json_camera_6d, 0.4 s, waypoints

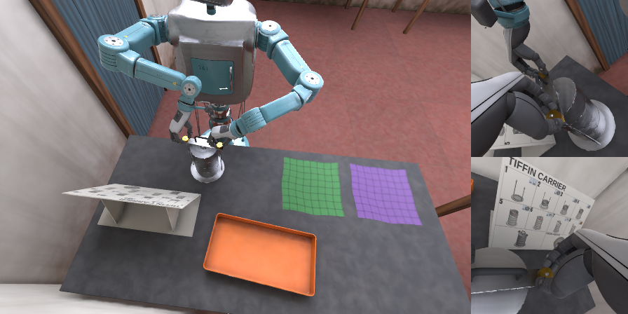R -209 -77 896, 9 52 85, -75 60 -29, 17, tips 16 29 124, 21 61 124, 4 62 125. L -63 -54 886, -11 49 86, 99 15 4, 16, tips 16 -32 124, 21 -62 125, 4 -64 125. Base. Camera 965, 2 -51 -86
{"right": {"position": [-0.209, -0.077, 0.896], "rotation": [0.657, 0.608, -0.445, -0.749, 0.596, -0.291], "gripper": 0.017, "thumb": [0.016, 0.029, 0.124], "index": [0.021, 0.061, 0.124], "middle": [0.004, 0.062, 0.125]}, "left": {"position": [-0.063, -0.054, 0.886], "rotation": [0.106, -0.858, 0.503, 0.988, 0.147, 0.042], "gripper": 0.016, "thumb": [0.016, -0.032, 0.124], "index": [0.021, -0.062, 0.125], "middle": [0.004, -0.064, 0.125]}, "base": [0.000, 0.000, 0.000]}

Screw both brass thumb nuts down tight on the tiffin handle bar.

{"right": {"position": [-0.210, -0.077, 0.897], "rotation": [-0.055, 0.851, -0.522, -0.995, -0.001, 0.104], "gripper": 0.002, "thumb": [0.017, 0.050, 0.117], "index": [0.021, 0.050, 0.121], "middle": [0.004, 0.055, 0.122]}, "left": {"position": [-0.062, -0.054, 0.887], "rotation": [0.779, -0.492, 0.389, 0.616, 0.716, -0.327], "gripper": 0.001, "thumb": [0.016, -0.052, 0.117], "index": [0.020, -0.047, 0.120], "middle": [0.004, -0.057, 0.122]}, "base": [0.000, 0.000, 0.000]}
